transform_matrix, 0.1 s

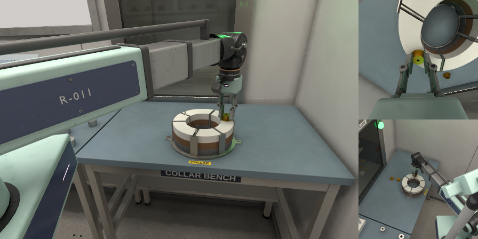R 607 365 863, 0 0 -100, -70 71 0, 25. Base. Camera 311 -239 1174, 18 88 -45, 97 -22 -4
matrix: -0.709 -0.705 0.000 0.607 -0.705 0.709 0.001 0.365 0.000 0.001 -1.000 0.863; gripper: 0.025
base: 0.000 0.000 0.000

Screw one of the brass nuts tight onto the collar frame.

matrix: -0.168 -0.986 -0.001 0.607 -0.986 0.168 0.000 0.365 0.000 0.001 -1.000 0.863; gripper: 0.040
